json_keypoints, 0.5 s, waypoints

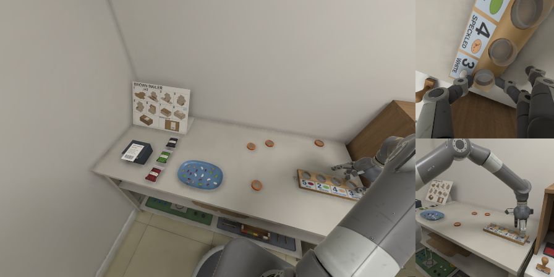R 686 -278 45, 7 -8 -99, 78 63 1, 44, tips 0 -36 176, 30 95 177, 0 32 178, -30 95 176. Base. Camera 10 195 764, 60 33 -73, 48 -88 0
{"arm": {"points": [677.3, -269.0, 164.6, 661.0, -298.6, 45.0, 711.1, -258.3, 45.5], "thumb": [0.0, -35.9, 175.9], "index": [30.3, 94.8, 176.6], "middle": [0.0, 31.6, 178.5], "ring": [-30.3, 94.9, 176.4]}, "base": [0.0, 0.0, 0.000]}

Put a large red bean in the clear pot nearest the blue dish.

{"arm": {"points": [676.5, -267.4, 198.5, 648.6, -306.4, 78.9, 721.8, -247.5, 79.5], "thumb": [0.0, -50.9, 175.9], "index": [30.3, 116.8, 163.6], "middle": [0.0, 48.3, 178.6], "ring": [-30.3, 113.9, 165.4]}, "base": [0.0, 0.0, 0.001]}
